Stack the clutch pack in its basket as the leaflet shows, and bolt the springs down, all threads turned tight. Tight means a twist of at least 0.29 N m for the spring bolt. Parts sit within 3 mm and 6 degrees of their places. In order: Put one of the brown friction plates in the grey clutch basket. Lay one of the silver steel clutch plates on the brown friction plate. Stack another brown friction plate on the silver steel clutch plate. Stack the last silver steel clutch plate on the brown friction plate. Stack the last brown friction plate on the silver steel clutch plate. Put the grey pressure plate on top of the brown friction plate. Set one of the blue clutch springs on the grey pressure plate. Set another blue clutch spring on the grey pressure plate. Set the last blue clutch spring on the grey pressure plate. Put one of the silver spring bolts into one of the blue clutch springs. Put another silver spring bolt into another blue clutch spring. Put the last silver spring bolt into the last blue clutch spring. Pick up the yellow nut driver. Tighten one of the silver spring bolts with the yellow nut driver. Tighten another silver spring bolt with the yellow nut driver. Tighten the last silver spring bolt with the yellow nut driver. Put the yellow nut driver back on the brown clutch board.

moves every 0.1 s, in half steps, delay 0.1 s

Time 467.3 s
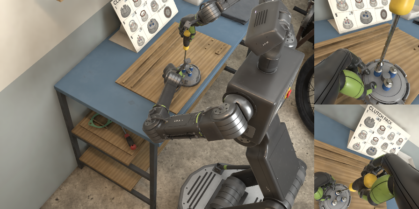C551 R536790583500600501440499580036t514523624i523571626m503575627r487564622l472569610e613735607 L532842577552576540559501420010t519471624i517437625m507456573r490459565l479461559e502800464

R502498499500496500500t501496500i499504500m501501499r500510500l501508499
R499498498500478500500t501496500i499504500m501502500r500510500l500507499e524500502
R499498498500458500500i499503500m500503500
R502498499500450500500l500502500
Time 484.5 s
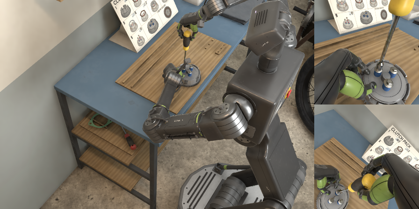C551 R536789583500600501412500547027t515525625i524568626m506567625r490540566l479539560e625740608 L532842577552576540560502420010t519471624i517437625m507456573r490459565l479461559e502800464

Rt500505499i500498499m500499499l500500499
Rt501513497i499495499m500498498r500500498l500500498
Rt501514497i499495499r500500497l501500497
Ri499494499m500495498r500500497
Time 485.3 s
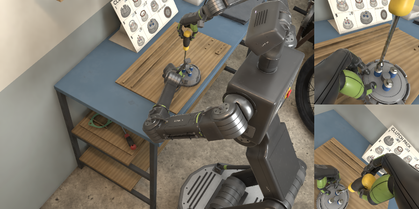C551 R536789583500600501412500547024t515527624i523566625m506565625r490540561l479539555e625740608 L532842577552576540560502420010t519471624i517437625m507456573r490459565l479461559e502800464

R501494497 L497514491
R501486497r500501498l500501498 L496506489
R501474496 L493488486
R501464496 L488468483
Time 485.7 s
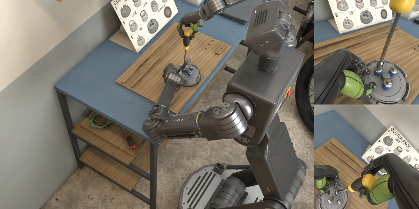C551 R536787583500600501412500547024t515527624i524566625m506565625r491541558l479540553e625740608 L531842576551577539560500420011t516472624i516434625m507456573r490459565l479461559e501799463

R500466494r499501499l500501498 L485452475t499503500i499497500m500500501r500500501l500500501
R501474496t502515496i499492498m500493498 L481448464t499508500i499493500
R498486511496500501500t502517495i499491497m500492497 L473452446
R492496532493502504500r500501499l500501499e516504499 L468456431t500505500
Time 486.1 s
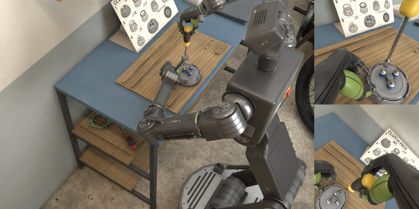C551 R535782584500600500412500547024t515527624i524566625m507565625r490541557l478541551e626738608 L527832569551577539560500420021t515478624i515428625m507456574r490459566l479461559e495794456

R483502561490506508500e525508500 L462458420
R475502587484508510500i499491498r500502499 L458458413
R474508598480508511500 L456460409e469450409
R482516595479506513500 L456460409500502500500
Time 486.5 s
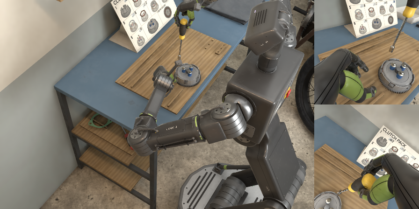C551 R530783601493599489414500552023t515527624i524566625m507565625r490543556l478542550e630741608 L518823551551577539560500420023t515480624i515427625m507456574r490459566l479461560e488786438

R493526585476504517500 L456460407
R505534576474504517500 L457460407
R516546566472504518500 L457460407
R526558559469502519500 L456460407
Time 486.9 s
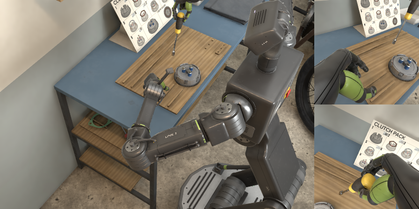C551 R530791618481593470416500554023t515527624i524566625m507565625r490543556l478542550e636748607 L508815531551577539560500420023t515480624i515427625m507456574r490459566l479461560e487775417

R533564554469500521500 L457462411
R535564552469500521500 L461464418
R531562548473500520500 L472472436
R530558545476502517500t503517495 L481480458
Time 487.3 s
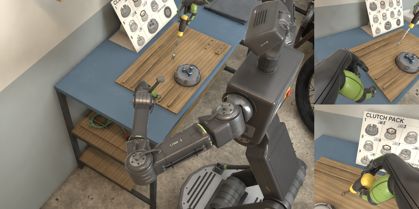C551 R537805629468581450416500554023t515527624i524566625m507565625r490543556l478542550e640755607 L500808515551577539560500420023t515480624i515427625m507456574r490459566l479461560e491765400

R526552538485500512500 L490490478
R521550531492500507500
R518550528
R521554531
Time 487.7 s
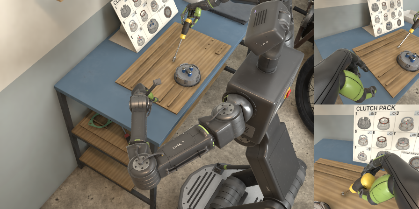C551 R542817636463574444416499555023t516527624i524566625m507565625r490543556l478542550e637761607 L498807512551577538560500420023t515480624i515427625m507456574r490459566l479461560e493764397

R524560534
R526568538e469554496
R524574534e463566491
R520578529e456566488
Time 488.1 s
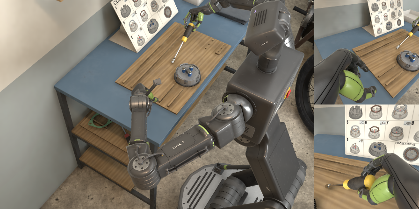C551 R546829644463574444416499555023t516527624i524566625m507565625r490543556l478542550e633768606 L498807512551577538560500420023t515480624i515427625m507456574r490459566l479461560e493764398

R513568521e451558487
R510558511e452550489
R508546506e456538488
R506540504e451532487
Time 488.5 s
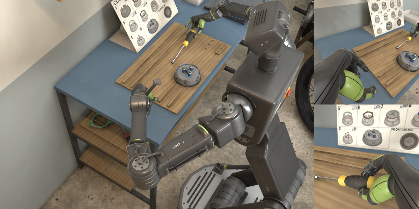C551 R549844648463574444416499554023t516528624i524566625m507565625r490543556l478542550e623781604 L498807512551577538560500420023t515480624i515427625m507456574r490459566l479461560e492764398

R503530503e454522490
R500518500t501514497i499492498m499494498e464512493
Rt500506499i499497499m500497499e482506498
R501498497t500499500i500501500m500501500
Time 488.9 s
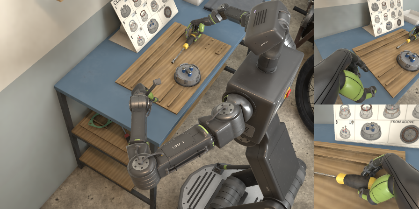C551 R549850649463574444416499555023t516527624i524566625m506565626r490543556l478542550e614786601 L498807512551577538560500420023t515480624i515427625m507456574r490459566l479461560e493764398

Rt500497500i500503500m500503500
Rt500496500i500505500m500505500
Rt500491500i500510500m500511500r500498504l500498503
Ri500508500m500508500r500499503l500499503
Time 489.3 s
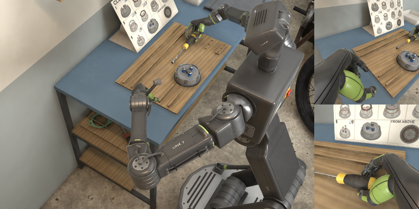C551 R550850649463574444416499554035t516522624i524572625m507572626r490543557l478541551e615786601 L499807512551577538560500420023t515480624i515427625m507456574r490459566l479461560e493764398

Rt499495500i500504500r500498507l501498506
Rt499499500r500500504l501499503
Rr500500504
Rr500500502l500500502
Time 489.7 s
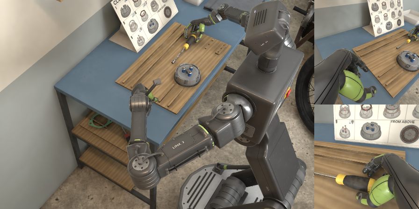C551 R550850649463574444416499554044t515517624i524576625m507576626r490541563l479540556e615786601 L498807512551577538560500420023t515480624i515427625m507456574r490459566l479461560e493764398

Rr500500502
hold
Rr500499501l500500502
Rr500499501
Rr500499501
Rl501500501
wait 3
R502482495
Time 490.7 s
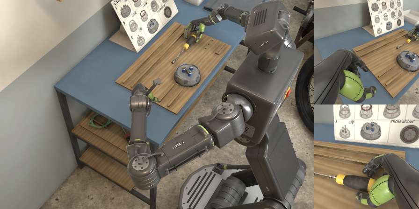C551 R550850649463574444416499555044t515517624i524576625m507576626r490540566l479539560e615786601 L498807512551577538560500420023t515480624i515427625m507456574r490459566l479461560e493764398

R502464495
R504440499
R504426499
R511418501500502500500
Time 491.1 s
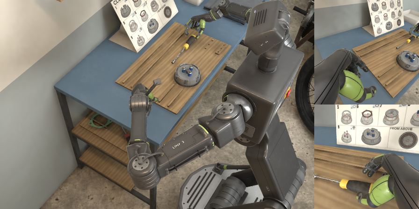C551 R550839649463575445416499555044t515517624i524576625m507576626r490540566l479539560e625781603 L499807512551577538560500420023t515480624i515427625m507456574r490459566l479461560e493764398

R522420503500504500500
R540424512500510500500
R557430518498514501500
R572434524498516501500
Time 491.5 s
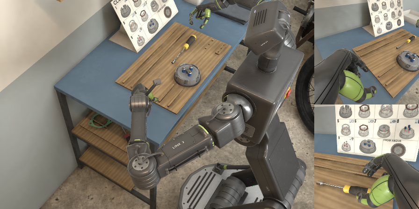C551 R558823652460575447420500560044t515517624i524576625m507576626r490540566l479539560e639772604 L498807512551577538560500420023t515480624i515427625m507456574r490459566l479461560e493764398

R584436528500520500500
R586440530500520500500
R581444527500520500500
R559460518500514500500
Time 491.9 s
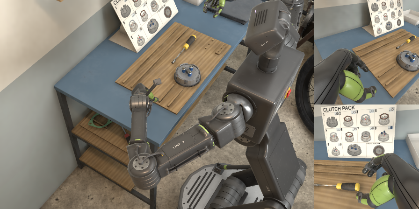C551 R575811659452575454430500571044t515517624i524576625m507576626r490540566l479539560e653760601 L499807512551577538560500420023t515480624i515427625m507456574r490459566l479461560e492764398

R538472512500508500500
R516486505498504501500
hold
hold
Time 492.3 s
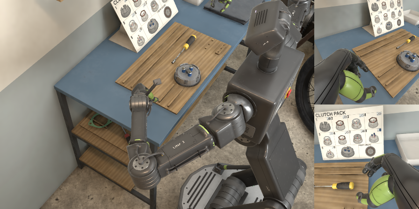C551 R580807661450574455433500574044t515517624i524576625m507576626r490540566l479539560e656757600 L498807512551577538560500420023t515480624i515427625m507456574r490459566l479461560e492764398

hold
hold
hold
hold
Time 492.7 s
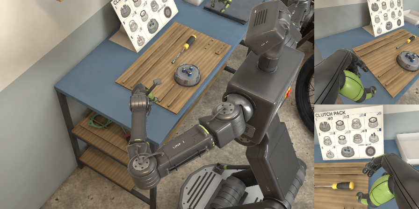C551 R580807661450574455433500574044t515517624i524576625m507576626r490540566l479539560e656757600 L499807512551577538560500420023t515480624i515427625m507456574r490459566l479461560e492764398

hold
hold
hold
hold
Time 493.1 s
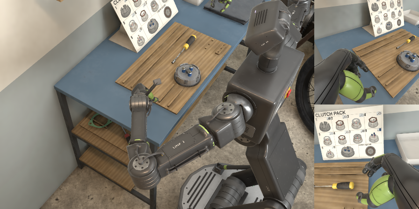C551 R580807661450574455433500574044t515517624i524576625m507576626r490540566l479539560e656757600 L498807512551577538560500420023t515480624i515427625m507456574r490459566l479461560e492764398

done
